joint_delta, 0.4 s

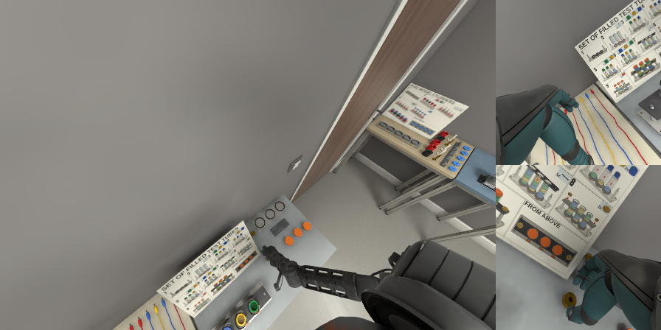R joints -26 22 -36 82 -52 -30 83, 216 -182 41, 0 0 -100, 100 0 0, 37, tips 15 21 124, 23 73 125, 6 73 125, -10 40 66. L joints -14 87 -87 124 -62 -56 134, 82 367 243, 0 0 -100, -100 2 0, 96, tips 15 12 123, 23 -106 124, 6 -106 125, -10 -40 66. Torso joints 705. Base. Camera 217 -43 1057, 45 -34 -83, -60 -80 0

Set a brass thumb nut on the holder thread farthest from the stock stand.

R509487504471479514516499t500500500i500500500m500499499r500500500 Lt500500500i500500500m500500500r501500500 B500500500
